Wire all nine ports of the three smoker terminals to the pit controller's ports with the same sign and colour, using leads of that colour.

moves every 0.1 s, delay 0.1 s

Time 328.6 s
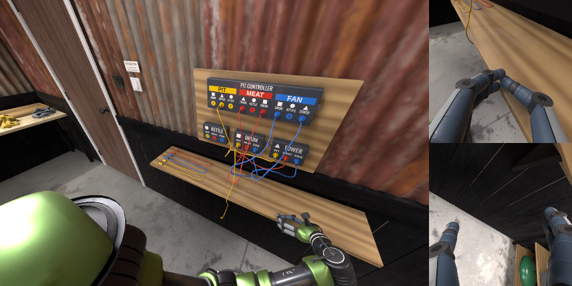C534 R590691277561547564567426491126t500425646i512574647m488574647e520644168 L569656333447546571583513554000t500508645i512499646m488493646e501647271 E527534

hold
hold
hold
hold
hold
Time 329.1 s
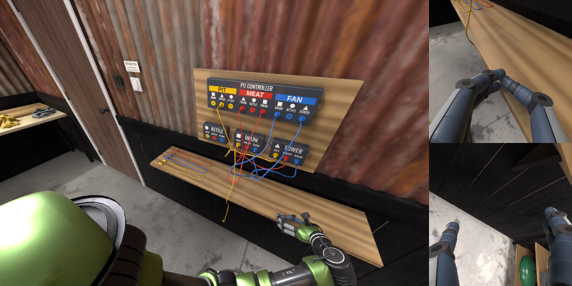C534 R590691277561547564567426491126t500425646i512574647m488574647e520644168 L569656333447546571583513554000t500508645i512499646m488493646e501647271 E527534

hold
hold
hold
hold
hold
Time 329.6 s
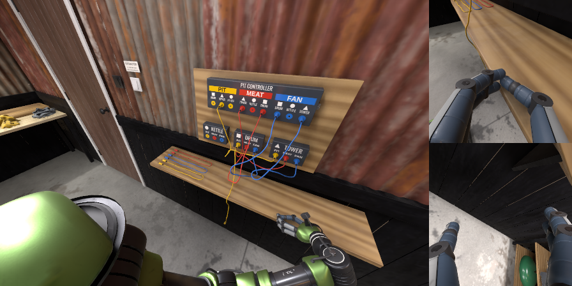C534 R590691277561547564567426491126t500425646i512574647m488574647e520644168 L569656333447546571583513554000t500508645i512499646m488493646e501647271 E527534

hold
hold
hold
hold
hold
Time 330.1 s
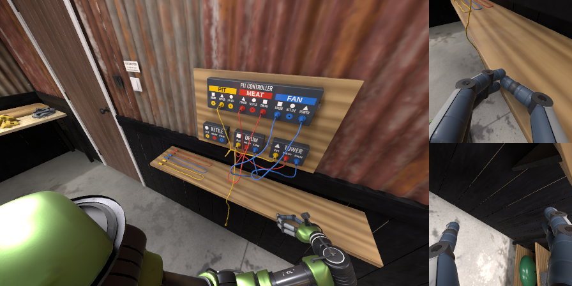C534 R590691277561547564567426491126t500425646i512574647m488574647e520644168 L569656333447546571583513554000t500508645i512499646m488493646e501647271 E527534

hold
hold
hold
hold
hold
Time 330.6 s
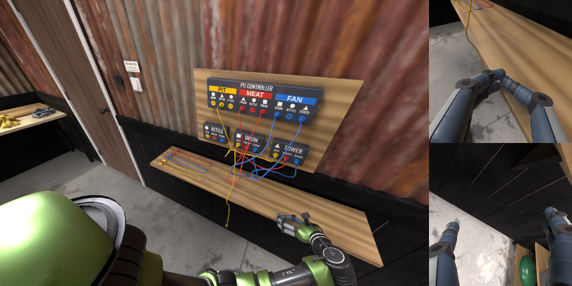C534 R590691277561547564567426491126t500425646i512574647m488574647e520644168 L569656333447546571583513554000t500508645i512499646m488493646e501647271 E527534

hold
hold
hold
hold
hold
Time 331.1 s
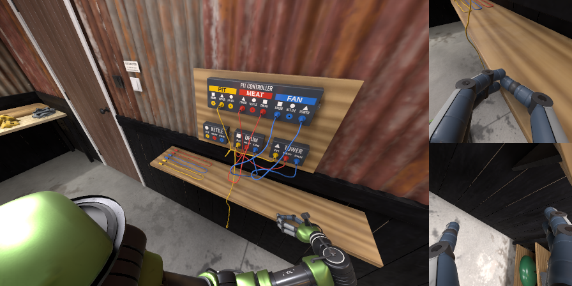C534 R590691277561547564567426491126t500425646i512574647m488574647e520644168 L569656333447546571583513554000t500508645i512499646m488493646e501647271 E527534

hold
hold
hold
hold
hold
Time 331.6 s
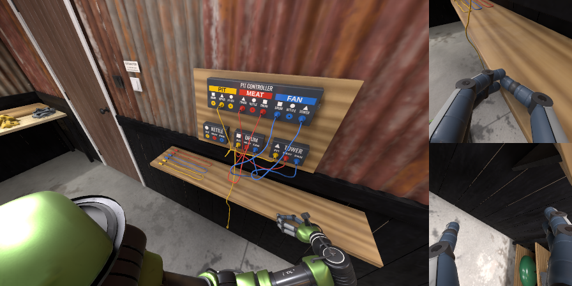C534 R590691277561547564567426491126t500425646i512574647m488574647e520644168 L569656333447546571583513554000t500508645i512499646m488493646e501647271 E527534

hold
hold
hold
hold
hold
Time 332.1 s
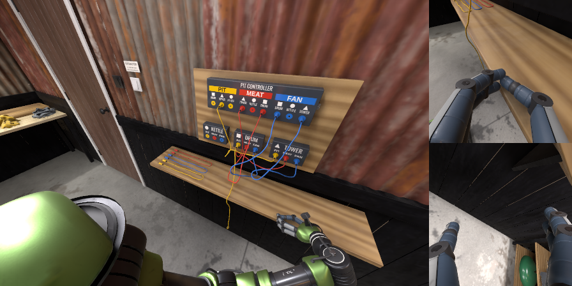C534 R590691277561547564567426491126t500425646i512574647m488574647e520644168 L569656333447546571583513554000t500508645i512499646m488493646e501647271 E527534

hold
hold
hold
hold
L487493500499502500500
L474485501498504499500t500503500i500497500m500498500
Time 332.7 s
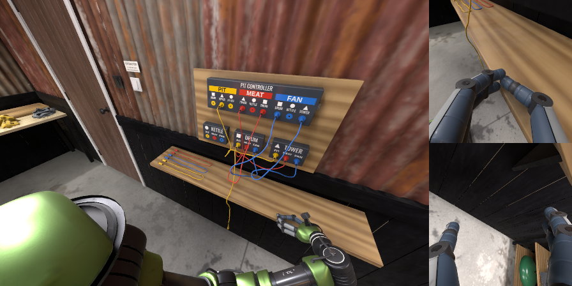C534 R590691277561547564567426491126t500425646i512574647m488574647e520644168 L568656333447546571584513553000t500508645i512499646m488494646e500647271 E527534

L456476502496507499500t500509501i500488501m500491501
L445470502495509498500t500512501i500482501m500487501
L438466503494510498500t500510501m500489501
L436465503494511498500t500506500i500490500m500493500
L435467503493511498500
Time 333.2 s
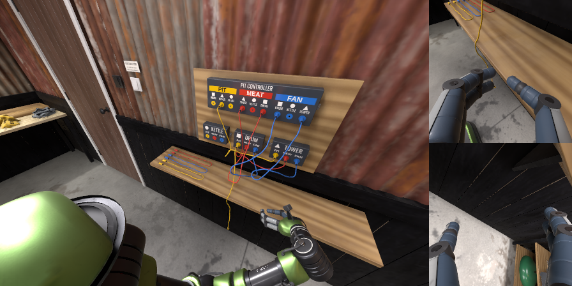C534 R590691277561547564567426491126t500425646i512574647m488574647e520644168 L547644335458553574590514541021t500520646i512482647m488481647e482656270 E527534

L435472504492510496500
L437485506489507493500
L442501508486505489500
L455519508484502487500
L468533508483499486500
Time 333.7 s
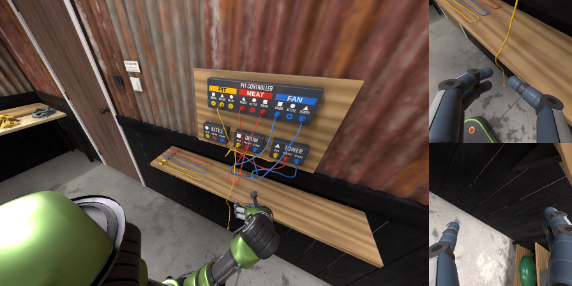C534 R590691277561547564567426491126t500425646i512574647m488574647e521644168 L522640337474569567596509528024t500521645i512480647m488480646e464660269 E527534

L479542508482496485500
L484547508482495485500
L486548508482495484500
L486548509482496484500
L486548509482496484500
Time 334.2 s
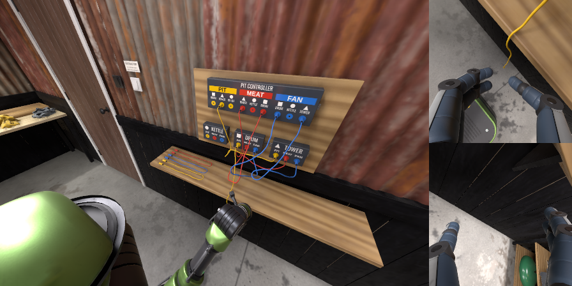C534 R590691277561547564567426491126t500425646i512574647m488574647e521644168 L515660340489589544594495533024t500521645i512480647m488480646e452661263 E527534

L486549509482496485500
L486549508482496485500
L486549509482496485500
L485549509483496484500
L485549509483496484500
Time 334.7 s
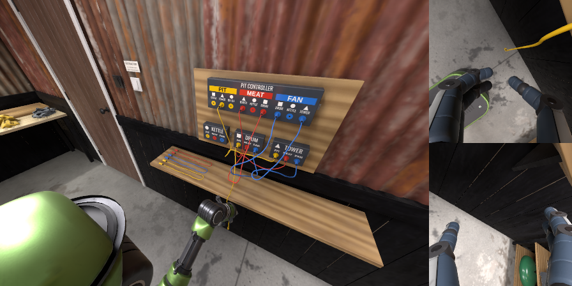C534 R590691277561547564567426491126t500425646i512574647m488574647e521644168 L510682344509598519590484541024t500521645i512480647m488480646e448661257 E527534

L485550509483496484500
L486550509482496485500
L488552513482496486500
L490554516482495487500
L495555523483495490500
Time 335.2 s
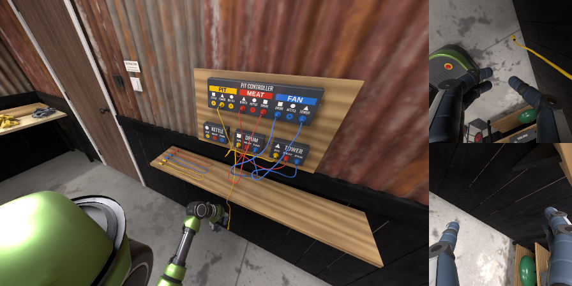C534 R590691277561547564567426491126t500425646i512574647m488574647e521645168 L505702348528596496583478551024t500521645i512480647m488480646e450661257 E527534

L499554528485495493500
L504550533487496497500
L507547535488497499500
L510544535489497501500
L510541534490497502500
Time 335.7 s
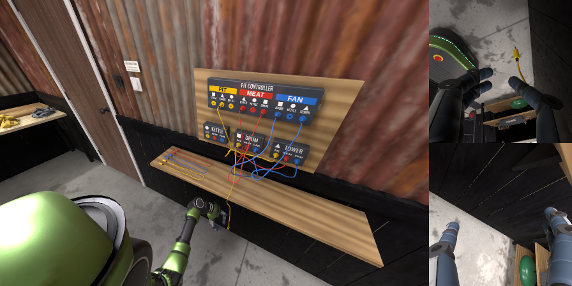C534 R590691277561547564567426491126t500425646i512574647m488574647e521644168 L506724360537590477578483560024t500521645i512480647m488480646e455660276 E527534

L509535528492497502500
L507527522494498502500
L504516512
hold
hold
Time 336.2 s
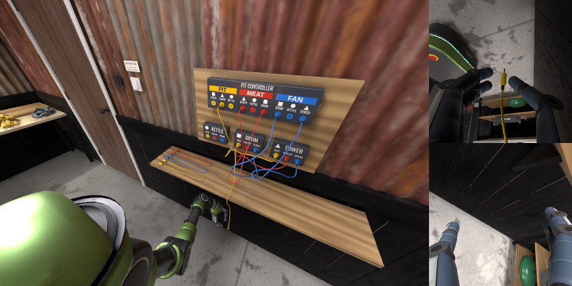C534 R590691276561547564567426491126t500425646i512574647m488574647e521644167 L509737370536588469576492564024t500521645i512480647m488480646e459654298 E527534

L500499500
L500499500500500500500
hold
hold
L503501497503500500500t500497500i500503500m500503500
